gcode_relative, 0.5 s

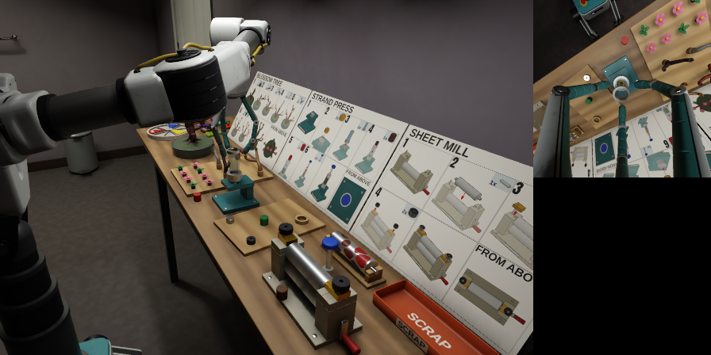R 564 18 168, 0 1 -100, 81 58 0, 56, tips 0 -35 200, 29 17 200, -30 17 200. Base. Camera 305 -928 533, 32 85 -42, 93 -36 0

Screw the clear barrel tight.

G91 G1 X0.2 Y-2.2 Z-0.7 A0.1 B-0.1 C0.3 S56.1
